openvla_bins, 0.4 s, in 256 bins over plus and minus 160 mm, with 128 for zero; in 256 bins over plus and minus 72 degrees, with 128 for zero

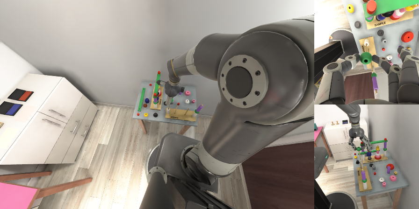R 95 -37 730, 1 49 87, 40 -80 44, 31, tips 0 -30 175, 30 95 176, 0 24 178, -30 94 177. Camera 869, 0 -48 -88

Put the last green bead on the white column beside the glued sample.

128 144 159 128 128 128 28 128 128 128 128 128 128 128 128 128 128 128 128
